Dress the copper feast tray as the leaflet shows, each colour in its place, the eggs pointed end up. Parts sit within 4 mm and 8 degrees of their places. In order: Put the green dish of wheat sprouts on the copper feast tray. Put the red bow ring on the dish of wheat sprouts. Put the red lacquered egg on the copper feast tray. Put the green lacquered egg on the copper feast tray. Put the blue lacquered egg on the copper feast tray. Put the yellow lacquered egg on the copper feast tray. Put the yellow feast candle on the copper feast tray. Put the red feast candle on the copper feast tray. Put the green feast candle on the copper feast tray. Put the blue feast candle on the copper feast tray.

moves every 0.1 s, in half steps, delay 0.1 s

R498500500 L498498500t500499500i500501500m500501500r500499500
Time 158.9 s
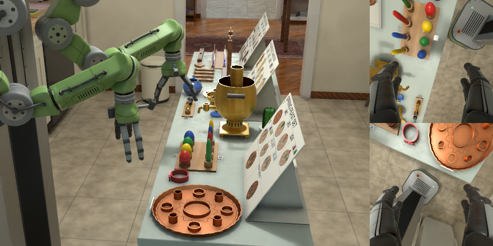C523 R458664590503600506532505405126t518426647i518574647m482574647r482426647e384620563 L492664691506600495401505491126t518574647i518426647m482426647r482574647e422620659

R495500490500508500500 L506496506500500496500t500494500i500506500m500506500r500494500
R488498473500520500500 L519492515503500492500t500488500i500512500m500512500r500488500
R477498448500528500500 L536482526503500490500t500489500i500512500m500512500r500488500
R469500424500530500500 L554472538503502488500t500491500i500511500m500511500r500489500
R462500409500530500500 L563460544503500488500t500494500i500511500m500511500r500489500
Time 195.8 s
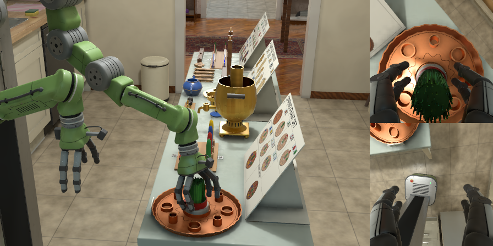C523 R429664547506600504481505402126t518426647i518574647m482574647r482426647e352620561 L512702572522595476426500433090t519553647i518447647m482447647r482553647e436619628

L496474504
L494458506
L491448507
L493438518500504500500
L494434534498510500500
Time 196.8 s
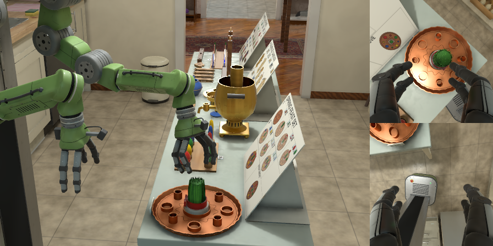C523 R429664547506600504481505402126t518426647i518574647m482574647r482426647e352620561 L509679590521593470418500443071t519542647i518455647m482455647r482545647e425617640

L492496612496510498500t500498500i500505500m500505500r500495500
L488506611498508498500t500496500i500505500m500505500r500495500
L486512611498506500500t500495500i500503500
L482518607496506500500t500495500
L481526605496506498500t500497499i500504499m500504499r500496499
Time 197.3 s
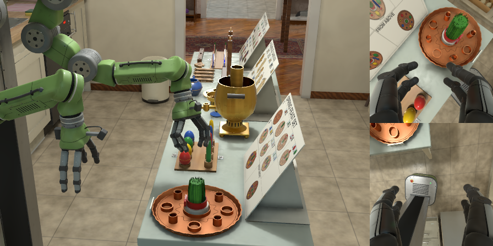C523 R429664548506600504481505402126t518426647i518574647m482574647r482426647e352620561 L507678620521591465414500449055t519537647i518465647m482465647r482535647e417619649

L477534599496504496500t500494498i500510498m500510498r500490498
L476538587496502496500t500499500i500500499m500501500r500499500
L479534565496500498500i500498501m500498501r500502501
L485530541494498498500i500495501r500505501
L490524521
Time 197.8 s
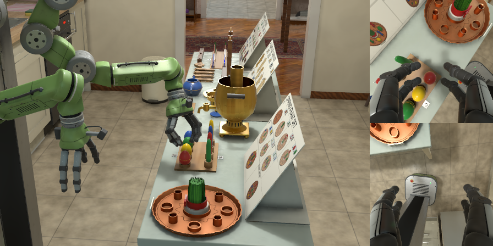C523 R429664548506600504481505402126t518426647i518574647m482574647r482426647e352620561 L501687644522589459412500452047t519532646i518470646m482470646r482530646e413622653

L495516508498498498500
L498510500
L500506498
hold
L498500500
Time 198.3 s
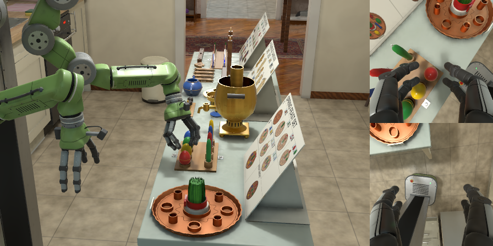C523 R429664548506600504481505402126t518426647i518574647m482574647r482426647e352620561 L501691647524587457413500451050t519533647i518467647m482468647r482533647e413623653

hold
hold
hold
L500512496
L503524492
L505534490
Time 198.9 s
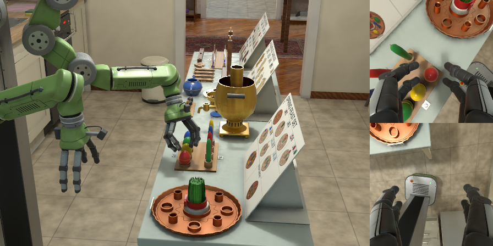C523 R429664548506600504481505402126t518426647i518574647m482574647r482426647e352620561 L501693646524587457413500451050t519533647i518467647m482468647r482533647e413624653

L507538490
L503534492
L500524494
L500514496
L498506498
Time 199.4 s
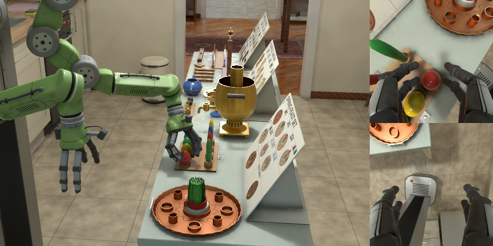C523 R429664548506600504481505402126t518426647i518574647m482574647r482426647e352620561 L502702644523587457413500451050t519533647i518467647m482468647r482533647e415626653

hold
hold
hold
Lt500495500i500505500m500505500r500495500
L500500500
Lt500494500i500505500m500505500r500495500
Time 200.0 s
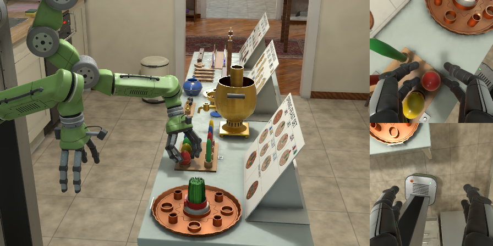C523 R429664548506600504481505402126t518426647i518574647m482574647r482426647e352620561 L502702644524587457413500451046t519531647i518469647m482469647r482531647e415626653

Lt500494500i500505500m500506500r500495500
Lt500498499i500502499m500503499r500498499
Lt500496498i500506498m500507498r500493498
Lt500494498i500510497m500512496r500488497
Lt500493498i500511497m500514496r500486496
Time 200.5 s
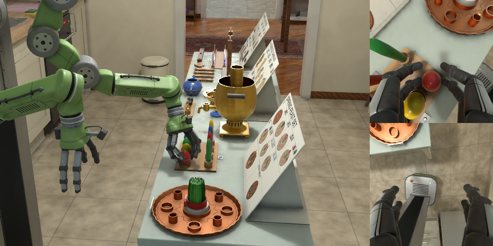C523 R429664548506600504481505402126t518426647i518574647m482574647r482426647e352620561 L502702644524587457413500451032t519524646i518476645m482473646r482528646e415626653

Lr500487497
Li500504499
L498490498
L498474498500498500500t500506503i500491504m500502501r500496501
L500466496500494500500m500503501
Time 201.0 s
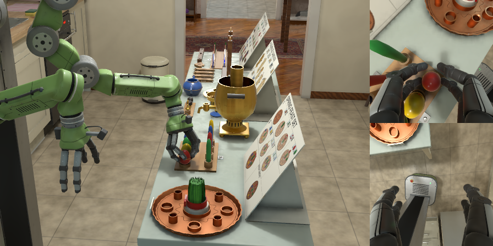C523 R429664548506600504481505402126t518426647i518574647m482574647r482426647e352620561 L502701644524587457413500451017t519518644i518485643m482474646r482527646e415626653

L505468488500488500500t500505502i500492503r500495500
L514466467500480500500m500505499r500494499
L526460442500474500500m500506499r500494499
L534460422500472500500m500507499r500493499
L538464412500474500500m500507498r500493498
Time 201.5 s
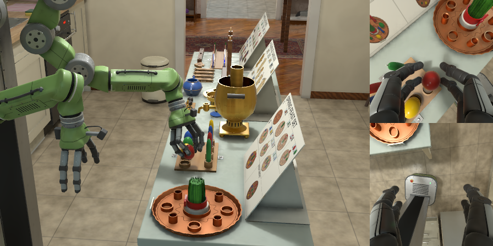C523 R429664548506600504481505402126t518426647i518574647m482574647r482426647e352620561 L507691635531588463423500437032t519524647i518476647m482473648r482527648e412624652

L541468409500478500500m500508498r500492498
L541474409498480500500
L543478409498478498500m500509498r500491498
L541480407500478498500m500509497
L541482407500480500500m500510497r500490497
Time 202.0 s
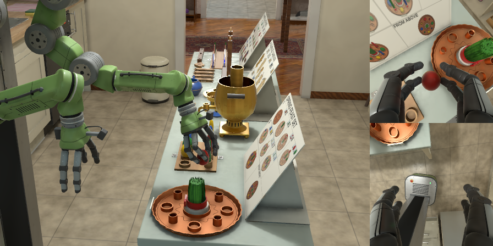C523 R429664548506600504481505402126t518426647i518574647m482574647r482426647e352620561 L519684610538588470438500422032t519524647i518476647m482473648r482527647e419621647

L541486405498478500500
L539494405498476498500m500511497
L539502405500476498500r500489497
L536514410500474500500m500512497
L534530418500470500500r500488497
